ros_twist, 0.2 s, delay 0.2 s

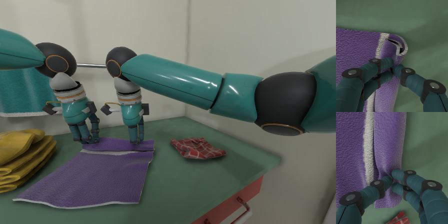R 565 -9 908, 35 -6 -94, 92 -15 35, 0, tips 0 -8 146, 12 8 148, -12 6 147. L 596 133 914, 34 -7 -94, 92 -16 34, 0, tips 0 10 147, 12 -6 147, -12 -6 146. Base. Head -14 14. Camera 199 -23 1088, 94 -24 -24, -24 -97 0

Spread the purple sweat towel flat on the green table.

right_twist: {linear: {x: -0.005, y: 0.003, z: 0.013}, angular: {x: -0.07, y: -0.48, z: 0.00}}
right_gripper: {position: 0.000}
right_thumb: {thumb_x: 0.000, thumb_y: 0.000, thumb_z: 0.000}
right_index: {index_x: 0.000, index_y: 0.000, index_z: 0.000}
right_middle: {middle_x: 0.000, middle_y: 0.000, middle_z: 0.000}
left_twist: {linear: {x: -0.009, y: 0.004, z: 0.012}, angular: {x: -0.08, y: -0.47, z: 0.00}}
left_gripper: {position: 0.000}
left_thumb: {thumb_x: 0.000, thumb_y: 0.000, thumb_z: 0.000}
left_index: {index_x: 0.000, index_y: 0.000, index_z: 0.000}
left_middle: {middle_x: 0.000, middle_y: 0.000, middle_z: 0.000}
cmd_vel: {linear: {x: 0.000, y: 0.000}, angular: {z: 0.00}}
head: {pan: 0.00, tilt: 0.00}
